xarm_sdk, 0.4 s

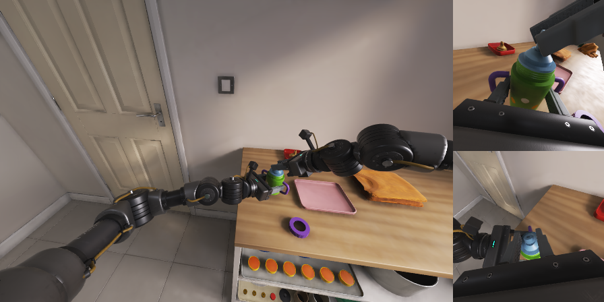R 602 -124 166, 56 55 -62, 71 -71 1, 30. L 603 -127 78, 56 -79 -26, -82 -57 0, 64. Base. Camera 138 11 524, 83 11 -55, 13 -99 0
right.set_servo_cartesian([602.2, -124.3, 165.9, 179.4, -51.9, 45.5])
right.set_gripper_position(232)
left.set_servo_cartesian([603.2, -126.6, 78.5, -179.8, -75.1, -55.1])
left.set_gripper_position(496)
base.move(0.0, 0.0, 0.0)

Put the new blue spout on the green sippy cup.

right.set_servo_cartesian([579.5, -141.4, 187.1, 176.4, -49.6, 49.3])
right.set_gripper_position(487)
left.set_servo_cartesian([603.2, -126.4, 78.7, -179.8, -75.1, -55.1])
left.set_gripper_position(386)
